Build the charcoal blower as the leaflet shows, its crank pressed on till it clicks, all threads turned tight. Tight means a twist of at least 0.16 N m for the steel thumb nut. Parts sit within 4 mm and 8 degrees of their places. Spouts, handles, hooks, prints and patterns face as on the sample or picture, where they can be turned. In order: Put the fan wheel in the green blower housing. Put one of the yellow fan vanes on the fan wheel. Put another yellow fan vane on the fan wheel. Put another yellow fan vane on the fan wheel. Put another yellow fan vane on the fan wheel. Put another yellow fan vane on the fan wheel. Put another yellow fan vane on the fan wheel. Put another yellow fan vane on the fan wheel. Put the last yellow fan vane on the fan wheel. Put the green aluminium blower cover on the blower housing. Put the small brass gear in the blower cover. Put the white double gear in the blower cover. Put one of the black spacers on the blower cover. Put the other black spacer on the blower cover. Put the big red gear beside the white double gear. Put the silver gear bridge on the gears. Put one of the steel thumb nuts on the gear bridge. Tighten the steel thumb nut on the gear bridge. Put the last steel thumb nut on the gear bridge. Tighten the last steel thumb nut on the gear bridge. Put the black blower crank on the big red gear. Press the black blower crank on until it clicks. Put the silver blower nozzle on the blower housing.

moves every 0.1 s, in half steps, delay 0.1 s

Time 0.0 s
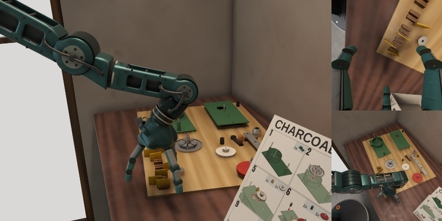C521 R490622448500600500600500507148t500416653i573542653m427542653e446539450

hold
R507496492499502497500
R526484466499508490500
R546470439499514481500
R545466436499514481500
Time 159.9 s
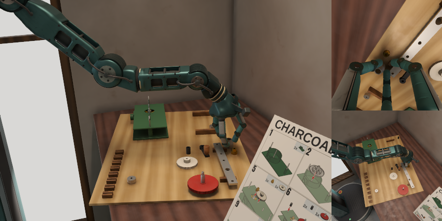C521 R546627501513599501401513492023t500480652i517510652m483510652e457561504

R510502492
hold
hold
hold
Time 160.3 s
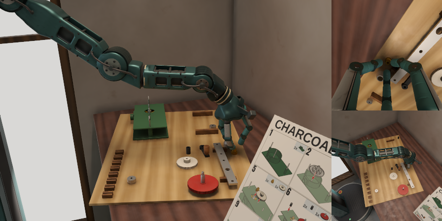C521 R548628500514599501401514493023t500480652i517510652m483510652e459559503

R500510500
R500518498
R500522498
R500520498
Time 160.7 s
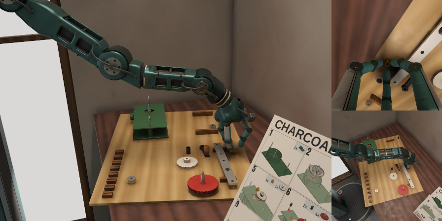C521 R548631500514599501401514493023t500480652i517510652m483510652e460558503

hold
hold
R500500500
hold
hold
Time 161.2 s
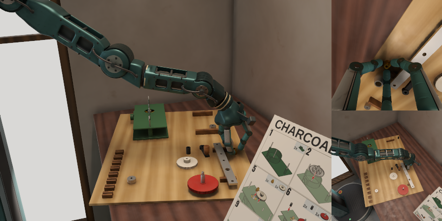C521 R548633499514599501401514493023t500480652i517510652m483510652e461557503

Rt500501500i498499500m502499500
R500502500500502500500t500504500i496498500m504498500
hold
Rt500504500i496498500m504498500
Rt500504501i496498500m504498500
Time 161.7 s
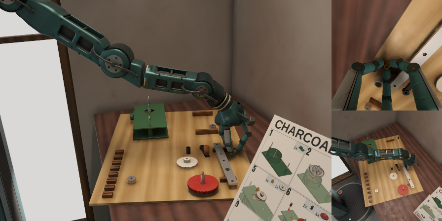C521 R548633499514599501401514494015t500484652i513508652m487508652e461557503

Rt500504501i496498500m504498500
Rt500504500i495497500m504498500
Rt500501499i498499499m502499499
R500496500t500505497i493496496m507496496
